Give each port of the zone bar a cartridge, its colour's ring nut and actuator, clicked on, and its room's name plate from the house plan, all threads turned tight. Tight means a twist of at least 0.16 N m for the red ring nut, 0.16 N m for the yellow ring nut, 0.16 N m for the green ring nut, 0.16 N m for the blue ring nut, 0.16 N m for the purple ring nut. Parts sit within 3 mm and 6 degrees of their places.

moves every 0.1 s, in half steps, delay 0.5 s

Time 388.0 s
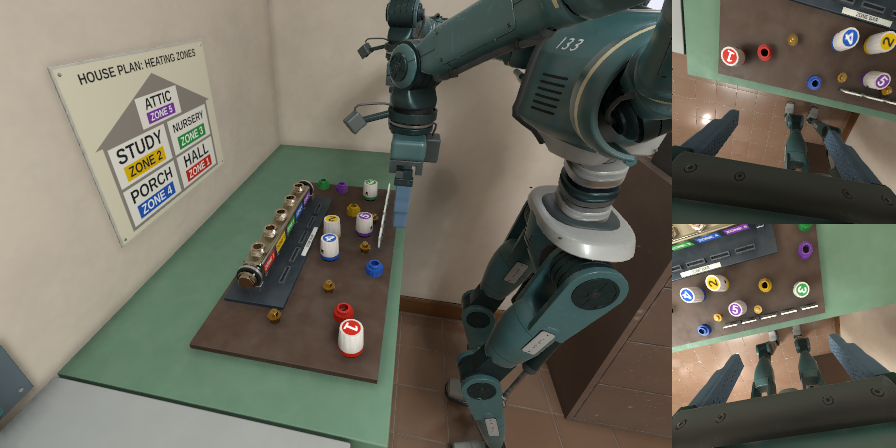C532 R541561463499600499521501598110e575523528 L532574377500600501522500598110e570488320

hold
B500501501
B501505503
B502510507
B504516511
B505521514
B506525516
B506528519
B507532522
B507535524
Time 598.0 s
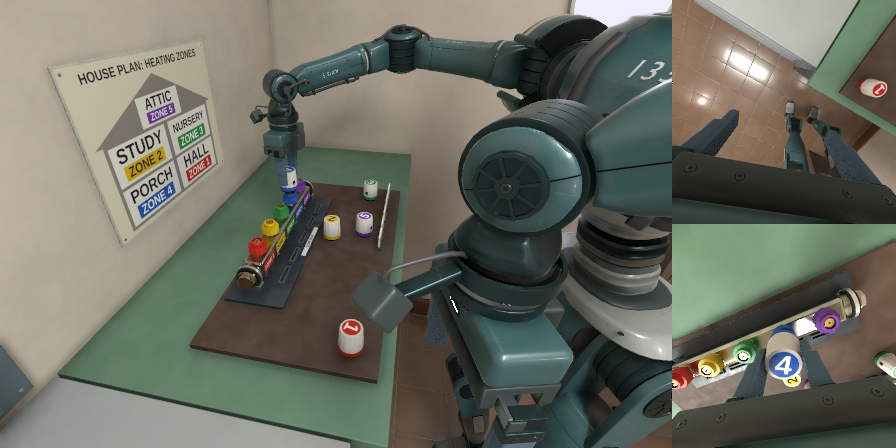C532 R476594443500600499538501593041e544526473 L530574293499600500494500600110e582487248

R500526500
R500534500500500500500
R500540500
hold
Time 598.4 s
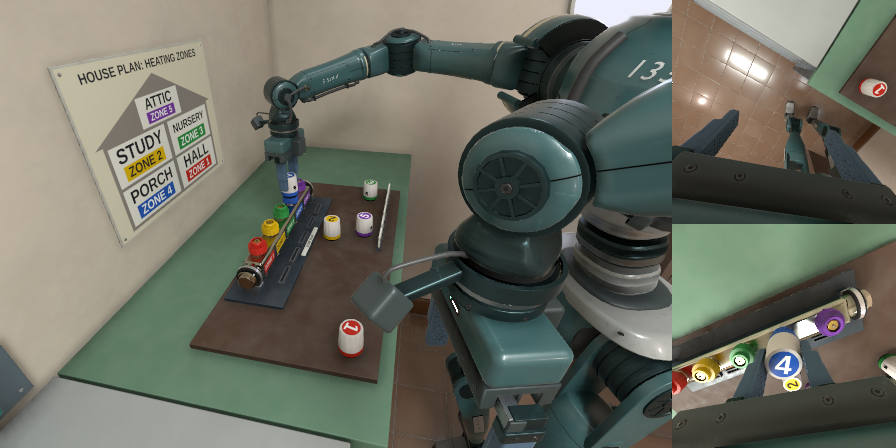C532 R476597443500600499538501593041e544527473 L530574293499600500494499600110e582487248

R499536502
R499520502
R499506502
R500502500
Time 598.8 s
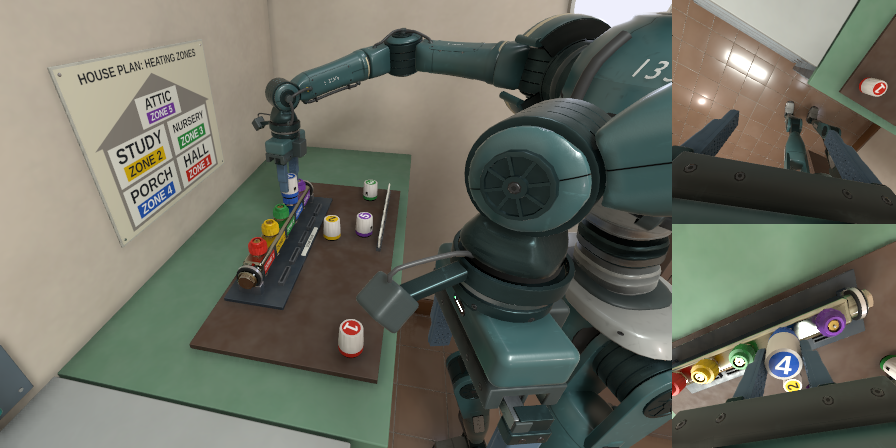C532 R476598443498600500538501592041e544527473 L531574293499600501494499600110e582487248

hold
hold
hold
R498502499500500500514
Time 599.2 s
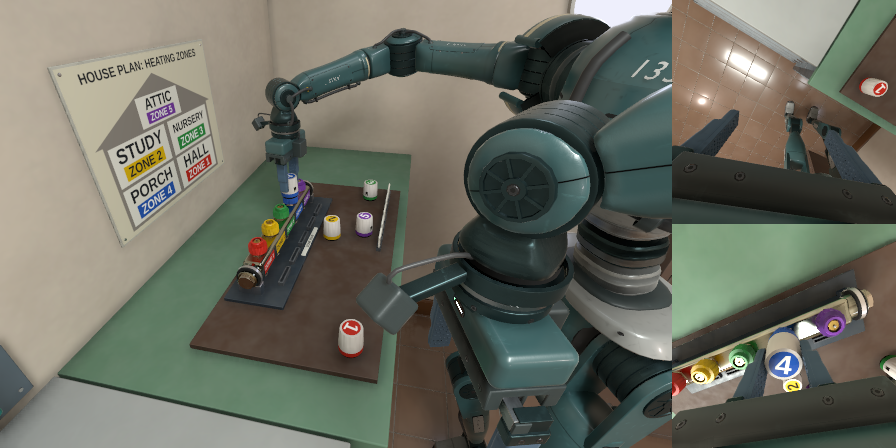C532 R476597443499600500538501593041e544527473 L531574293499600500494499600110e582488248

hold
hold
hold
hold
hold
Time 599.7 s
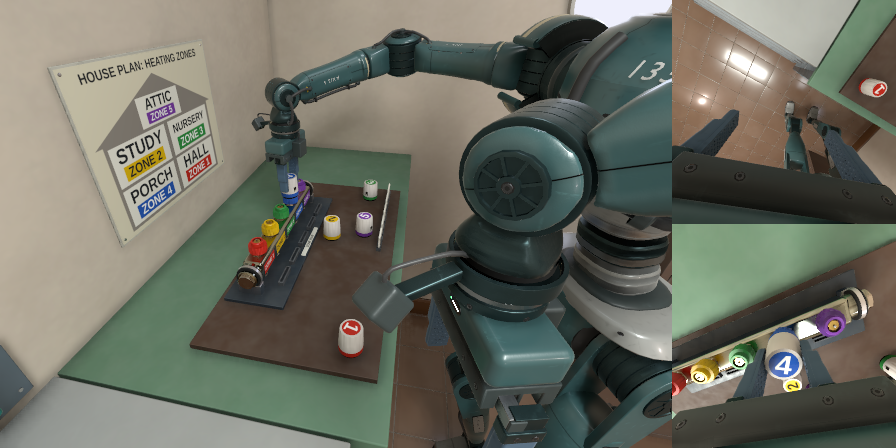C532 R476597443499600499538501593041e544527473 L530574293499600500494499600110e582487248

R500480500
R502462501
R509450499500498500500
R525454495500496500500
R549480490500494500500
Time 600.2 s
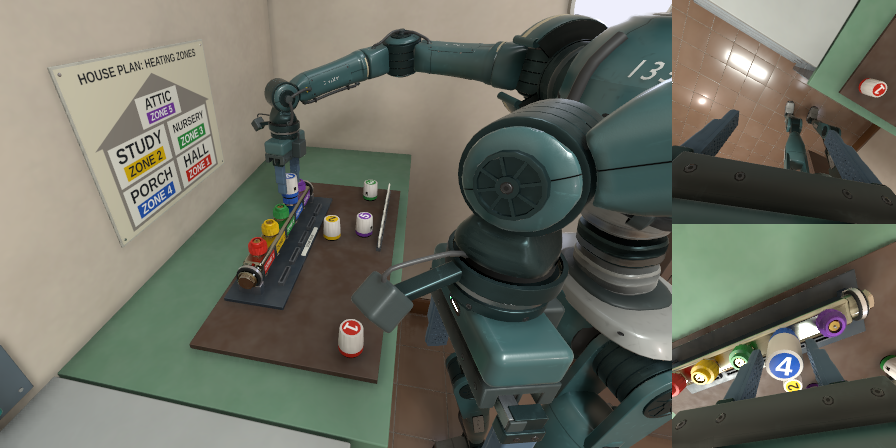C532 R476598443499600500538501593055e544527473 L530574293499600500494499600110e582487248

R571510487501492498500e539494537
R585530483501490498500e542498538
R592536481500490500500
R596540480498492499500
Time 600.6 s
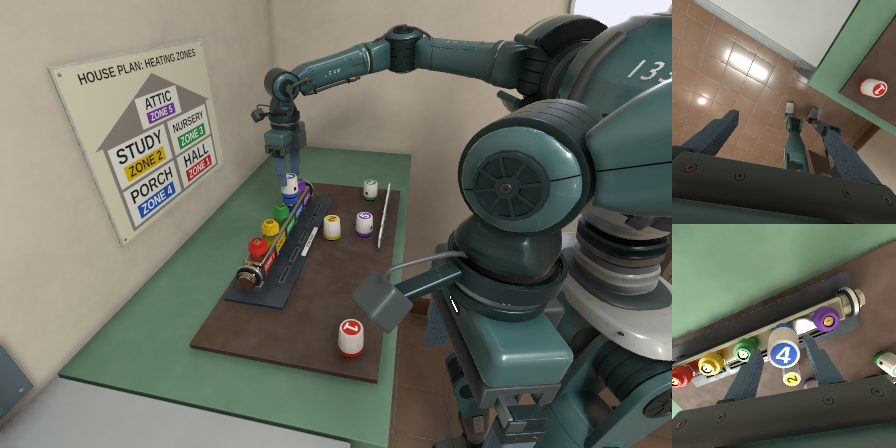C532 R477590443499600499537501593055e546524475 L530574293499600500494499600110e582487248

R598542480498492499500
R594542481500492500500
R590542480501494498500
R574542483
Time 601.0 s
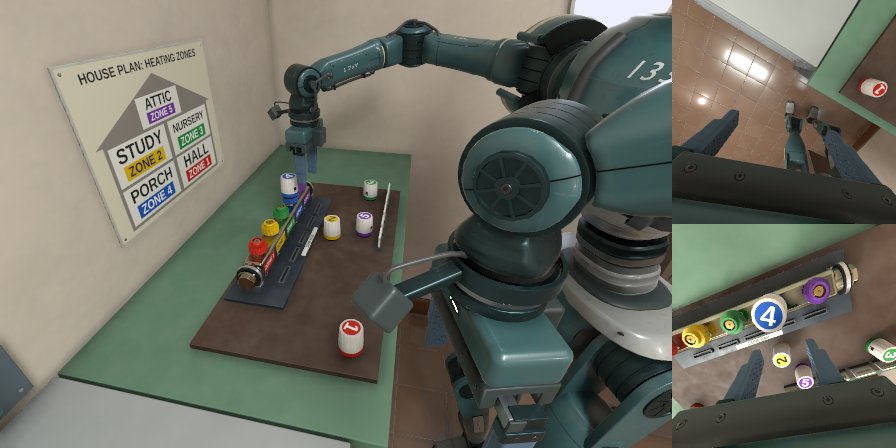C532 R492592440499600500531500595055e555524483 L530574293499600500494500600110e582488248

R556542488
R533534494
R513524498
R502514501
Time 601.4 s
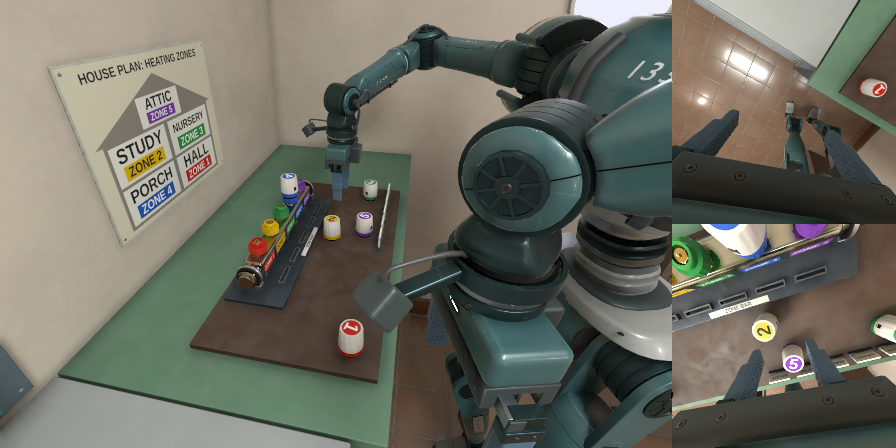C532 R512601436499600500526501597055e564527490 L530574293499600500494499600110e582488248

hold
hold
hold
R500514500
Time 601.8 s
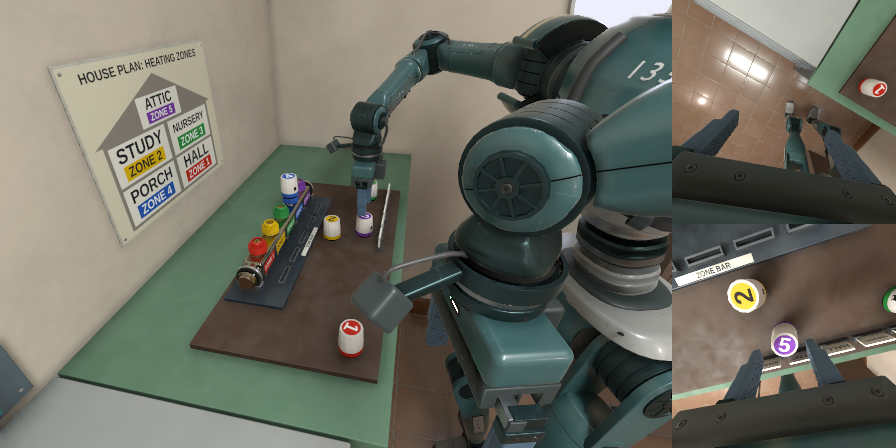C532 R523609434500600500525500597055e566530491 L530574293499600500494499600110e582488248

R500532500
R500542500
R500542500e486508491
R500534500
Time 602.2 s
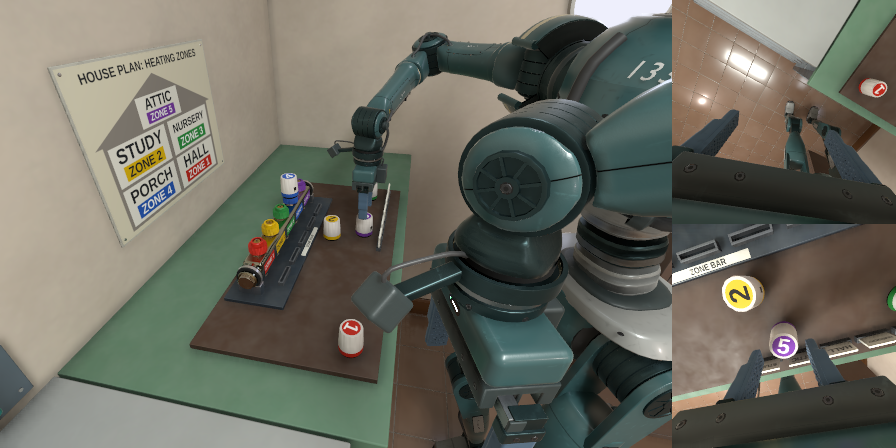C532 R523610434500600500525500597055e566530491 L530574293499600500494499600110e582488248

R499520497
R500510500
R500504500499500502500
hold
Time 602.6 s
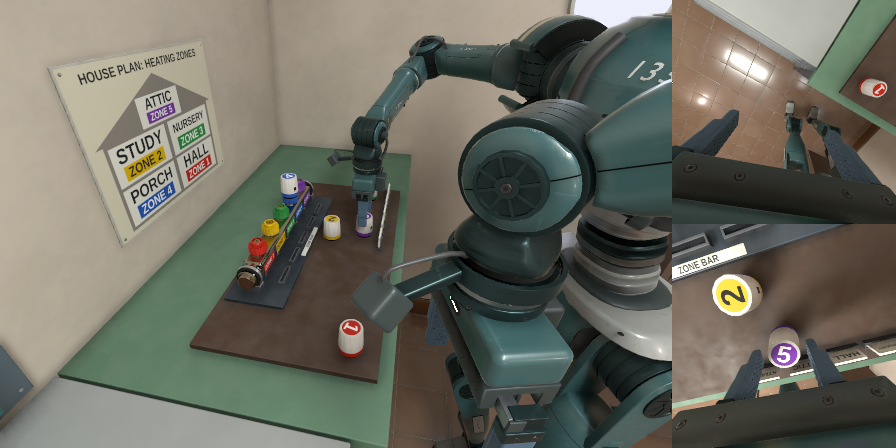C532 R523618434500600500526500597055e563532489 L530574293499600500494500600110e582488248

hold
R500500500500500500460
R500500500500500500460
R500500500500500500460
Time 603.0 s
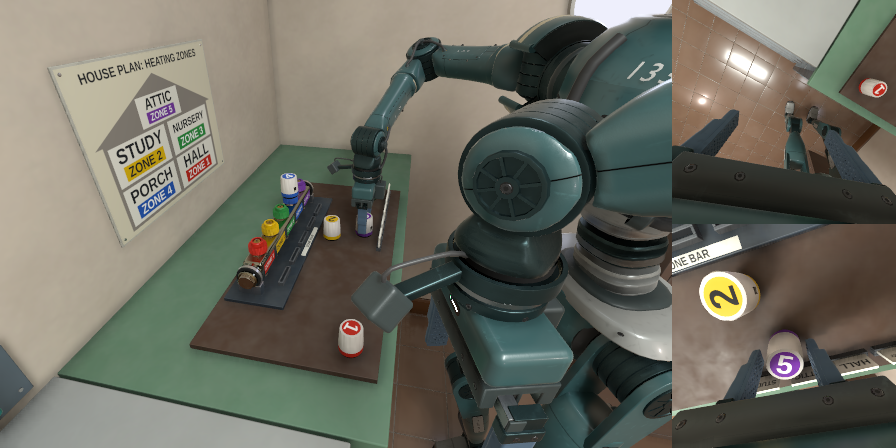C532 R522620434499600500525500597055e563533489 L530574293499600500494500600110e582488248

R500500500500500500460
R500500500500500500490
R500500500500500500490
R499496502500500500490
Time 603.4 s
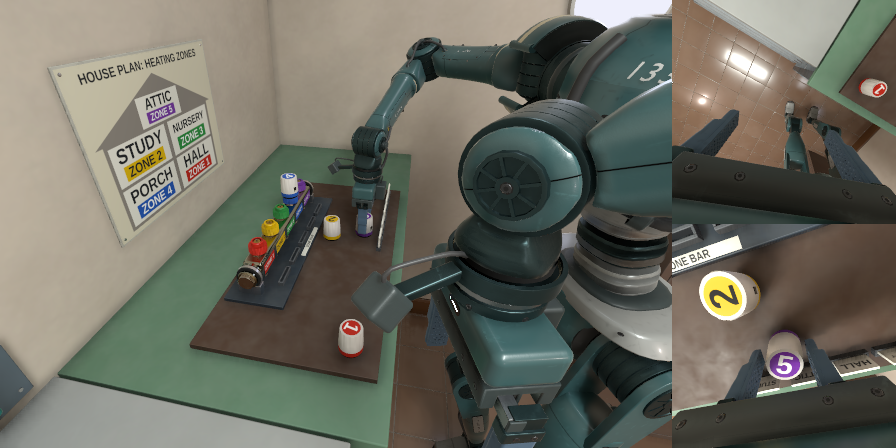C532 R522621434499600500525501597044e563533489 L530574293499600500494500600110e582488248

R494478505
R485456508
R462438522500508500500
R441432536501520498500
R422436549501532498500
R414444553500540500500
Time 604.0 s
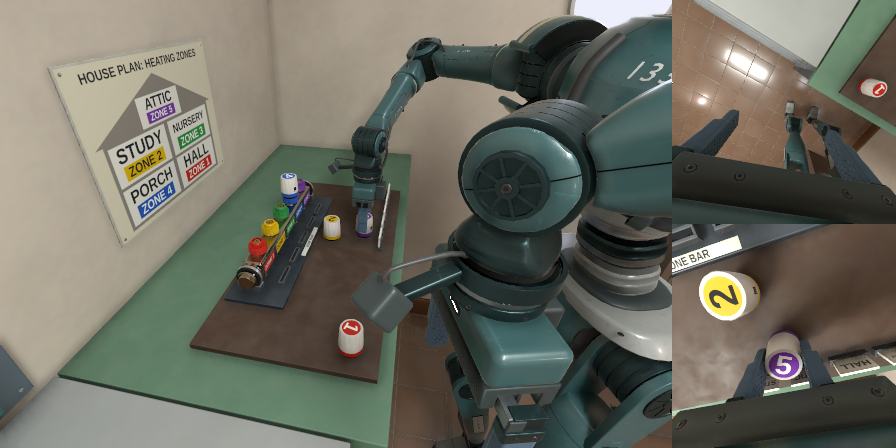C532 R522620434499600500525501597041e563532489 L530574293499600500494499600110e582488248

R412450554500542500500e476480484
R409450555502542501500
R411450556502534501500
R412452554501526503500
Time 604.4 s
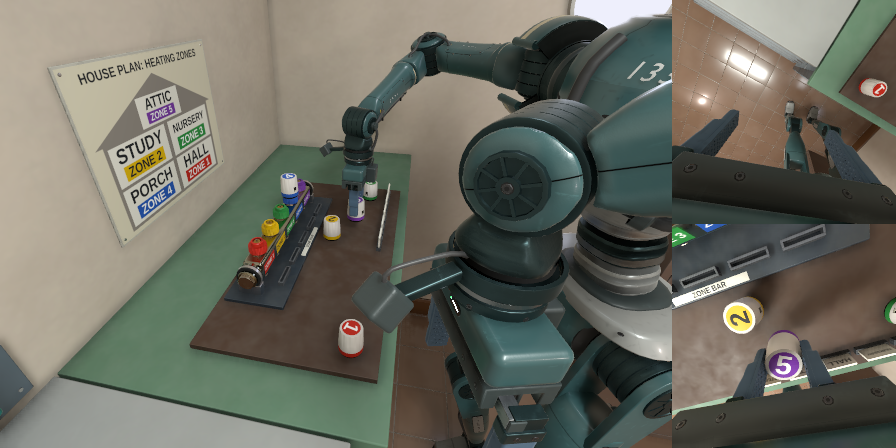C532 R513607439500600499534501594041e564528490 L530574293499600500494499600110e582488248

R422466547499514502500
R437484539
R463504524
R487516508502500501500
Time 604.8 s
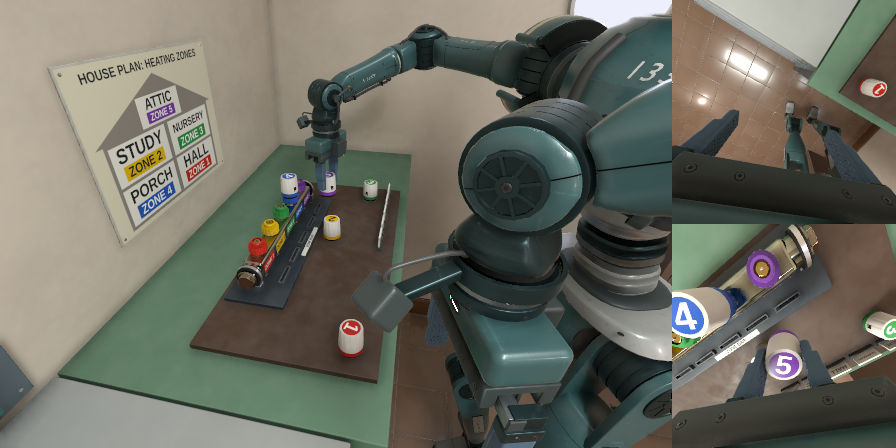C532 R495596451500600499560500580041e558525486 L530574293499600500494500600110e582488248

R499516502
hold
hold
hold
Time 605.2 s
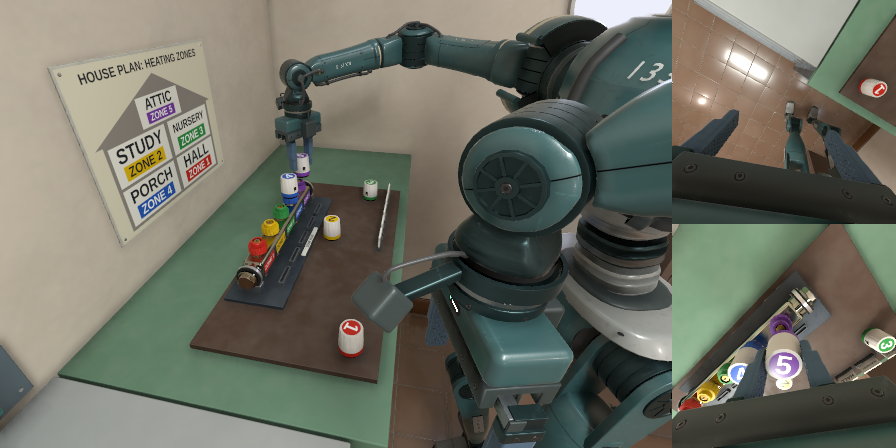C532 R480590460500600499567501574041e552525481 L530574293499600500494500600110e582488248

R503506499
R503512499499500502500
R502516501
R500516500
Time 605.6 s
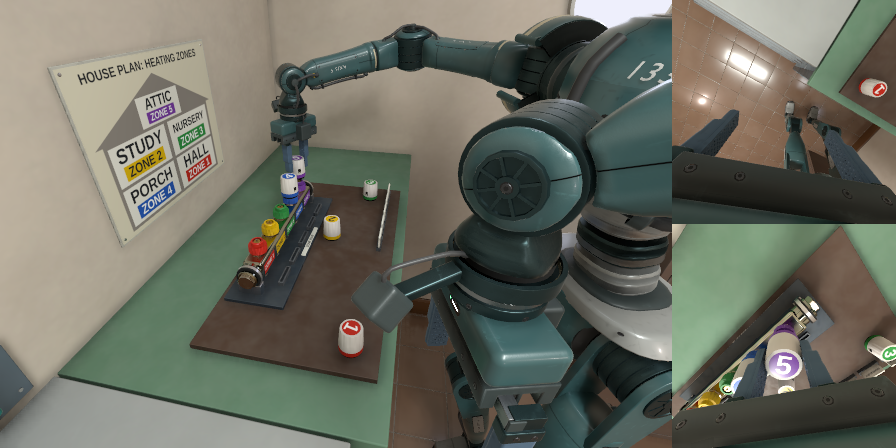C532 R479593461499600500567501574041e551525480 L530574293499600500494500600110e582488248

R500516500
R500518500
R500520500
R500524500
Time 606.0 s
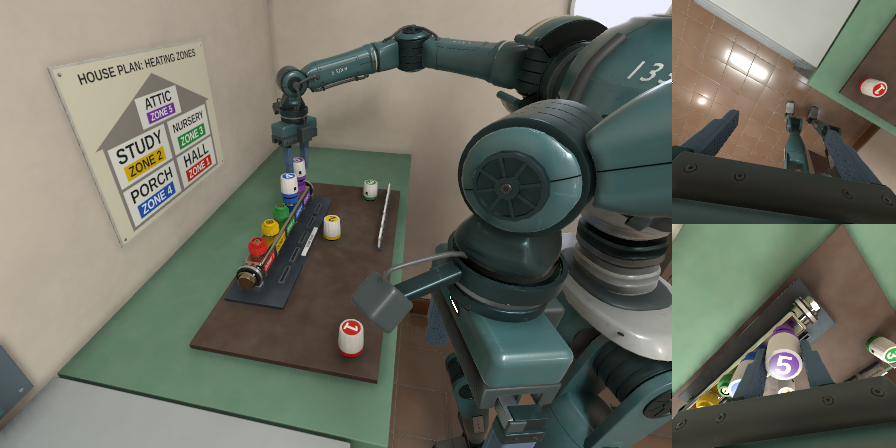C532 R480595461499600499567501574041e552526481 L530574293499600500494500600110e582488248

R500532500
R500538500
hold
R500536500
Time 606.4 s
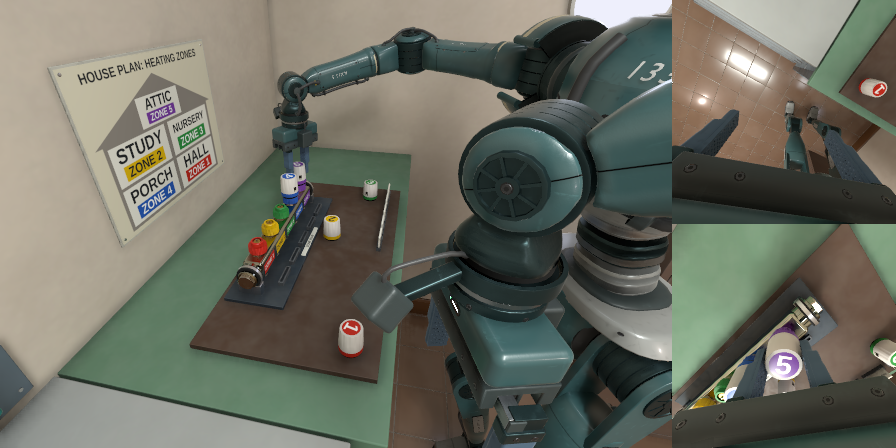C532 R480597461498600499567502574041e551527481 L531574293499600501494499600110e582488248

R500520500
R499504502
R500500500
hold
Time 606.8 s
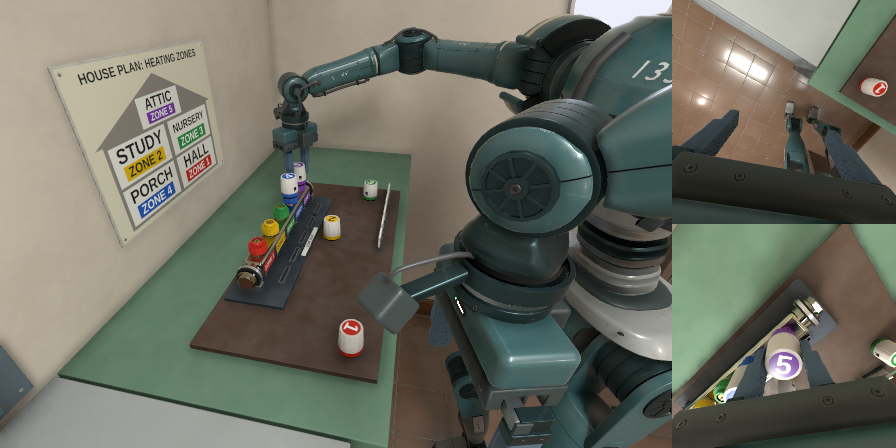C532 R480598460498600500567501574041e551528480 L531574293499600501494499600110e582488248

hold
hold
hold
hold
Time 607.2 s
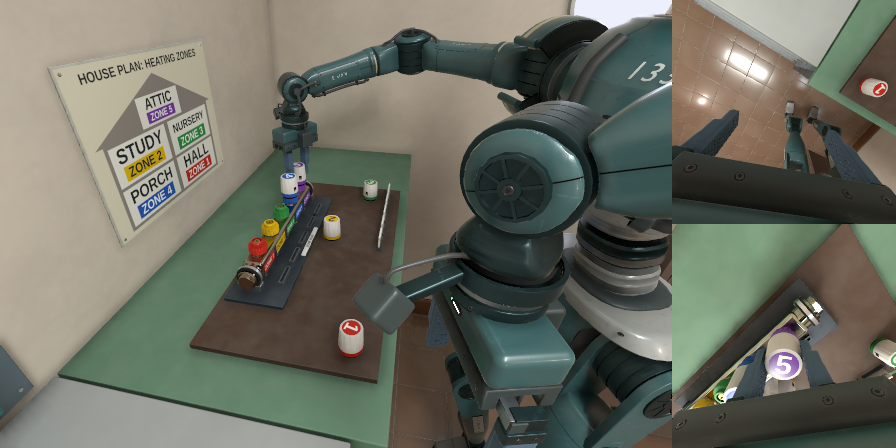C532 R480598460499600500567501574041e551528481 L530574293499600500494500600110e582488248

R500500500498500499513
hold
hold
hold
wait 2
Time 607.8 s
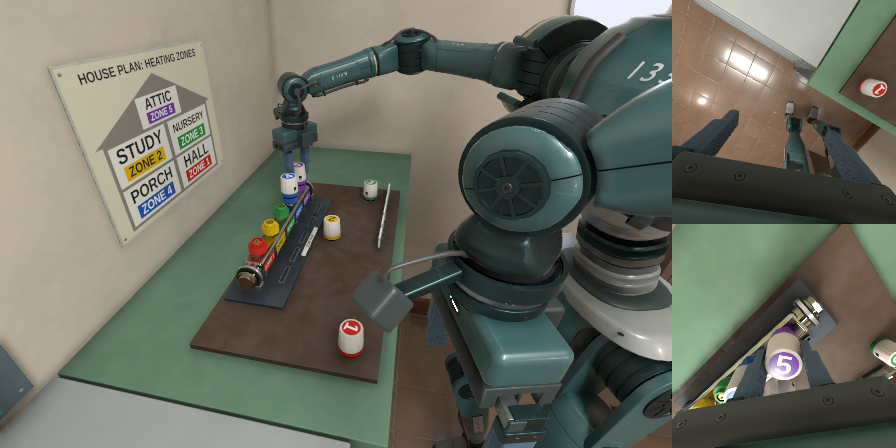C532 R480598460499600500567501574041e551527481 L530574293499600500494500600110e582488248

R500482500
R500460500500498500500
R504440501500494500500
R513436506500488500500e513470511
R533458515500480500500
R556488522500474500500
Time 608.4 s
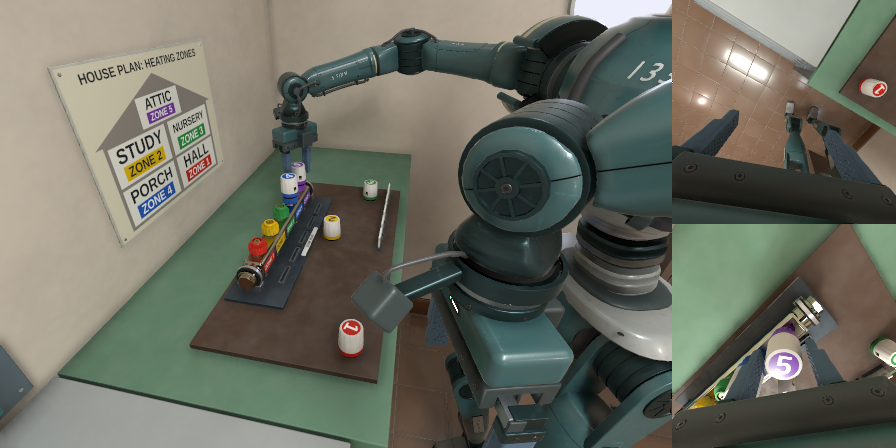C532 R480597461499600499567502574054e552527481 L530574293499600500494499600110e582488248

R576520530501472498500
R583532535500472500500
R591542537501472498500
R591542537501472498500
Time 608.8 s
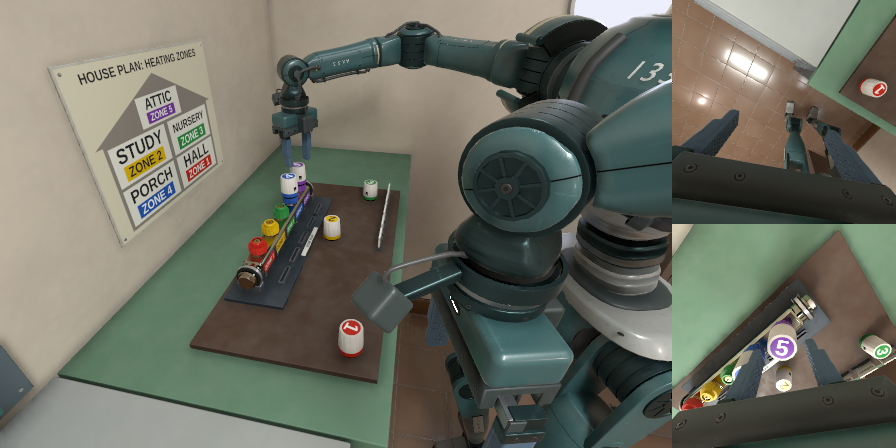C532 R481585461498600499563502578054e555522484 L530574293499600501494499600110e582487248

R592542535500470500500
R592542535500472500500
R590544534500478500500
R583546535501484498500
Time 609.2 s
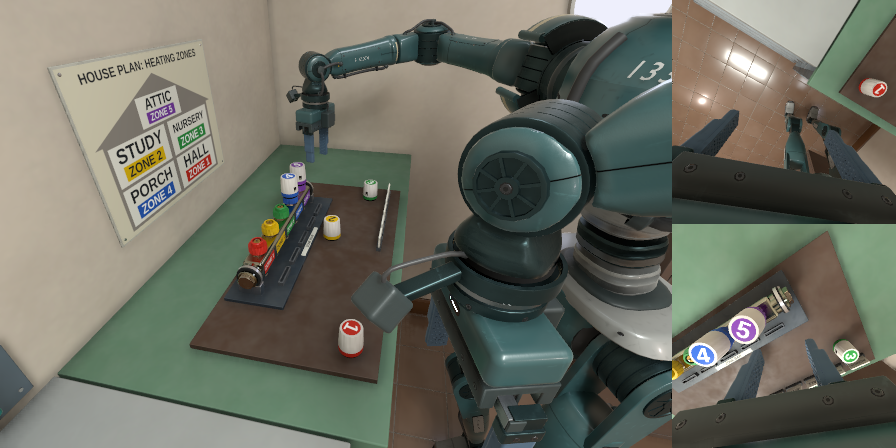C532 R497590468499600499546501589054e571525493 L530574293499600500494499600110e582488248

R569544528
R550540520
R528534511498498499500
R511524505
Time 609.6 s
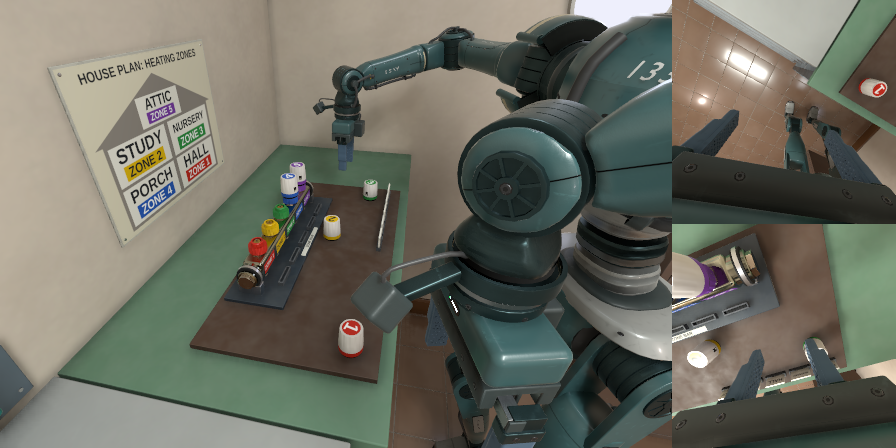C532 R516599475499600500527501596054e590529499 L530574293499600501494499600110e582488248

R502512501
hold
hold
hold
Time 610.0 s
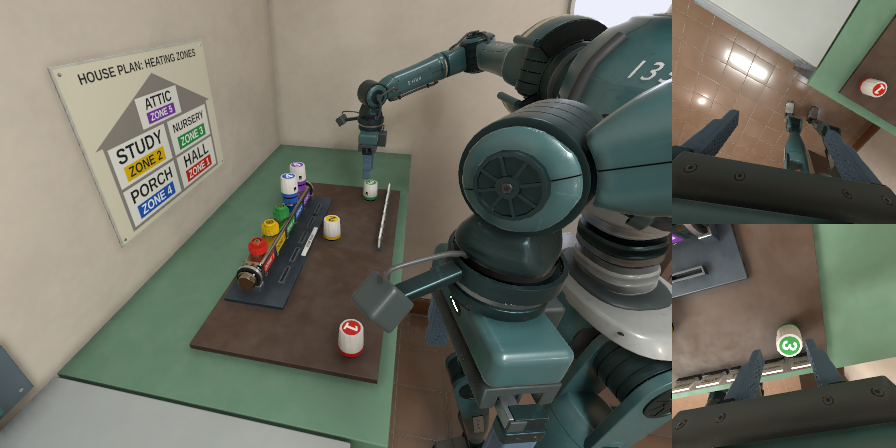C532 R530608480499600500521500598054e599530500 L530574293499600501494499600110e582488248

R500516500
R500532500
R502542501
R500542500
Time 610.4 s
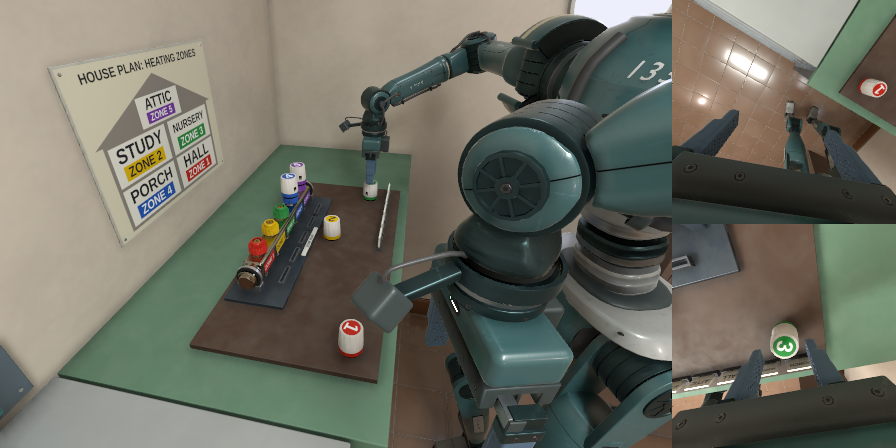C532 R530610481499600499521501598054e599530500 L530574293499600500494499600110e582488248

R500534500
R500522500
R500510500
hold
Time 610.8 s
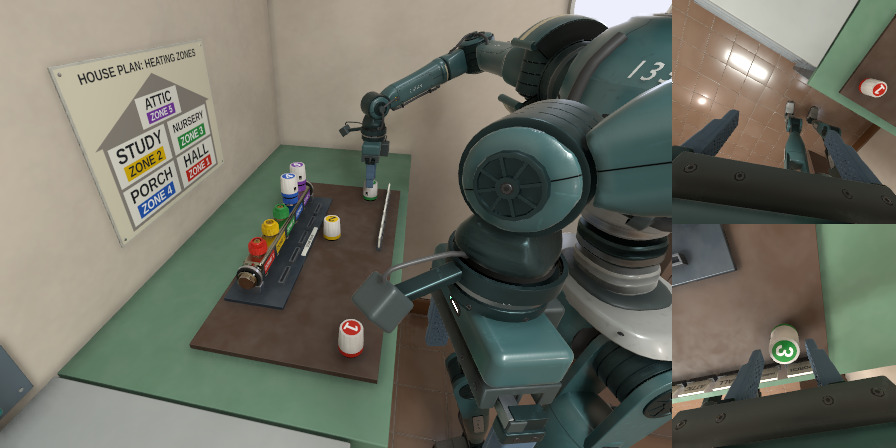C532 R530615481499600499521501598054e597530500 L530574293499600500494500600110e582488248

hold
hold
R500500500500500500460
R500500500500500500460
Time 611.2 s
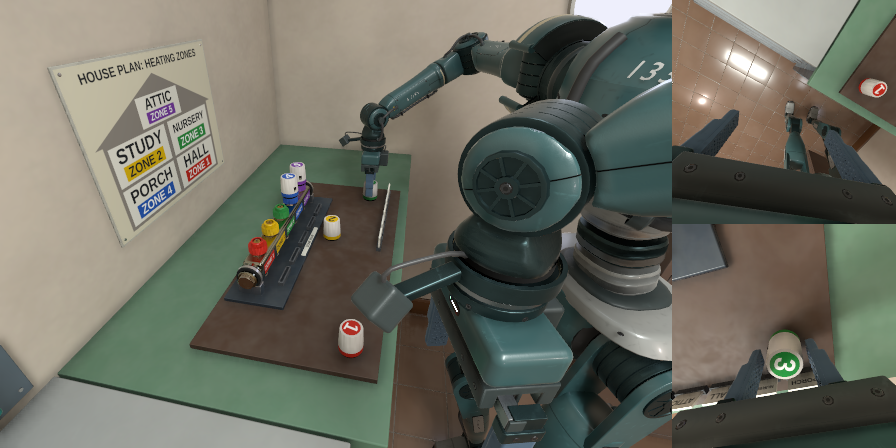C532 R530621481499600499521501598054e595531500 L530574293499600500494500600110e582488248

R500500500500500500460
R500500500500500500460
R500500500500500500490
R500500500500500500490
R497490495500500500490
R492476487
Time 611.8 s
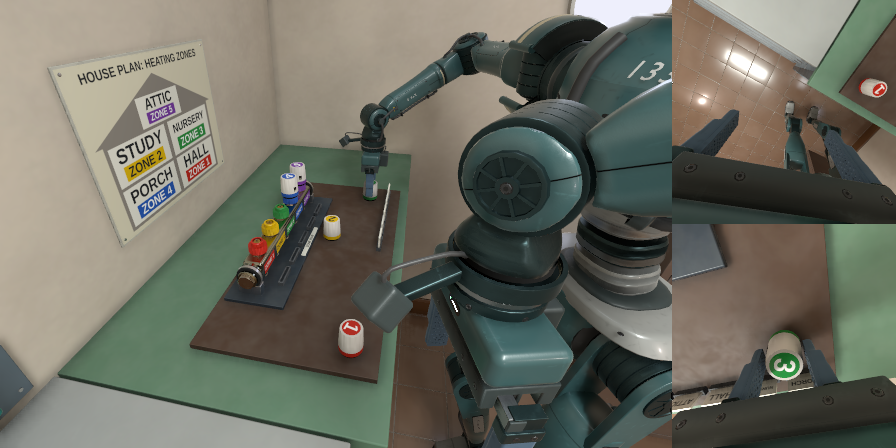C532 R530621481499600499521501598041e595531500 L530574293499600500494500600110e582488248

R478460470502504501500
R464452447500510500500
R449452429500518500500
R443456421500526500500e427490486 Le500500500
R442460417500530500500
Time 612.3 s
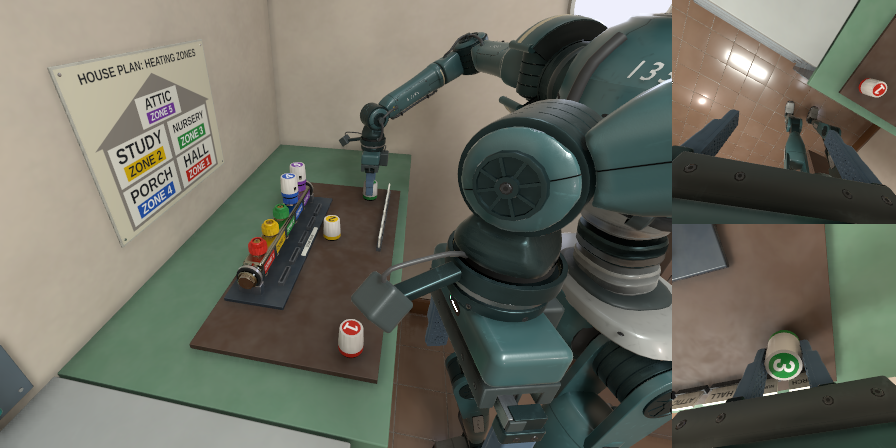C532 R529618480499600499521501598041e595531500 L530574293499600500494500600110e582488248

R442460419500532500500
R443462419500532500500
R442460419500532500500
R440462418500532500500
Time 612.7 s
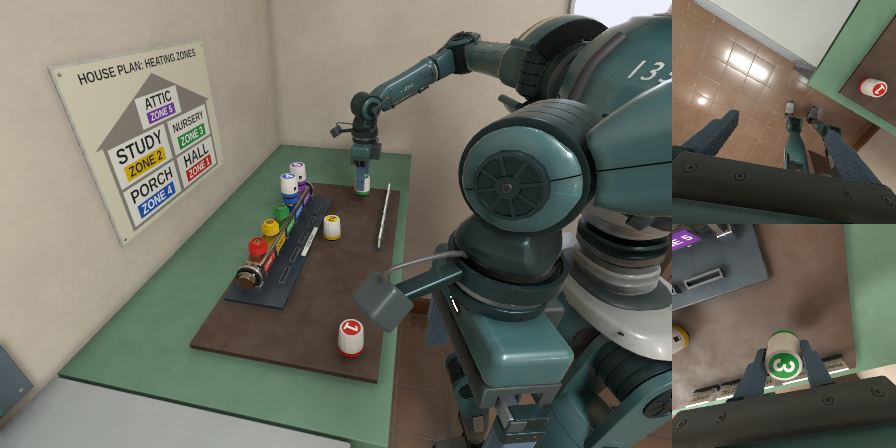C532 R520609466499600499533501594041e585530498 L530574293499600500494500600110e582488248

R437462420499532502500
R432464424499532502500e423476444
R426466435500532500500e427476439
R414470448500528500500
